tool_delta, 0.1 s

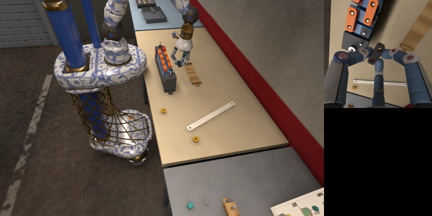R 119 597 858, -8 100 -1, 99 8 7, 15, tips 0 -18 147, 11 9 144, -11 9 144. Base. Camera 1607, 2 75 66, 100 -3 0

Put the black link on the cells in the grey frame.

R497469506503499489485t500509495i495494497m504494497 B500500500
